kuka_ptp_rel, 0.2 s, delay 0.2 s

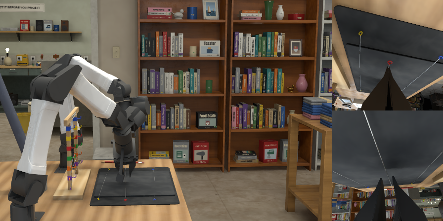R joints 49 17 111 19 65 -39, 308 56 858, 1 66 -75, -99 -8 -7, 18. L joints 15 -9 127 54 67 -68, 289 207 880, 3 -42 -91, 100 8 0, 0. Camera 431 -1500 1303, 1 99 -14, 100 -1 0

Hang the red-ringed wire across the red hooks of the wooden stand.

R: PTP_REL {A1 0.00, A2 0.00, A3 0.05, A4 -0.02, A5 0.02, A6 0.00}
R: GRIP(0.0)
